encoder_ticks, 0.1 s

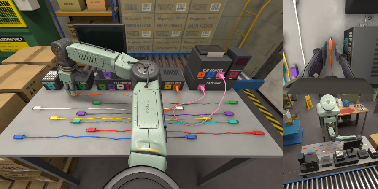R joints 7 98 -85 79 101 -82 -17, 725 383 42, 0 26 -97, 100 -1 0, 22. Torso joints 615. Base. Head 0 45. Camera 237 0 497, 71 0 -71, 0 -100 0
2131,3163,1078,2948,3201,1116,1856,22,615,0,0,2048,2048,2560

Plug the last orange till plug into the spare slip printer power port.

2133,3150,1072,2955,3189,1126,1858,22,615,0,0,2048,2048,2560
